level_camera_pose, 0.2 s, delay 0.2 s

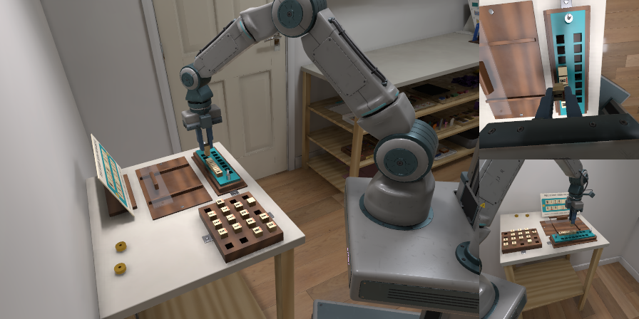R -148 502 949, 0 100 -1, 91 1 41, 18. Base. Camera 615, -4 51 86, 100 8 0
R463625487500600499591501541018 B500500500

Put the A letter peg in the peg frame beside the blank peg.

R461632498499600500591501541000
